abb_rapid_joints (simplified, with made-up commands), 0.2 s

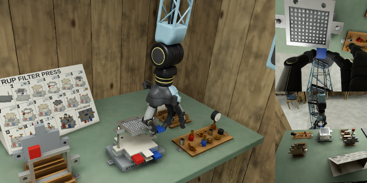R joints -38 61 -1 113 4 5 96, 501 323 1014, 1 -1 -100, 44 -90 1, 25, tips 0 -25 175, 30 95 176, 0 23 177, -30 94 177. Torso joints 901. Base. Camera -208 553 1481, 90 -18 -40, -17 -98 6
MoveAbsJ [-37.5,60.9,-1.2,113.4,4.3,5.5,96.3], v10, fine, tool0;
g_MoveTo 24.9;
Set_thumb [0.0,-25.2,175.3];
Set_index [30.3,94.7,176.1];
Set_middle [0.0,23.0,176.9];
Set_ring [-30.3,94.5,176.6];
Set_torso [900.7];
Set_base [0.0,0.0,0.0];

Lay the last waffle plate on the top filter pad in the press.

MoveAbsJ [-37.5,64.0,-1.0,111.6,4.6,4.5,96.0], v150, fine, tool0;
g_MoveTo 9.9;
Set_thumb [0.0,-0.2,164.9];
Set_index [30.3,95.4,175.9];
Set_middle [0.0,-14.2,158.5];
Set_ring [-30.3,94.4,176.7];
Set_base [-0.1,0.0,0.0];
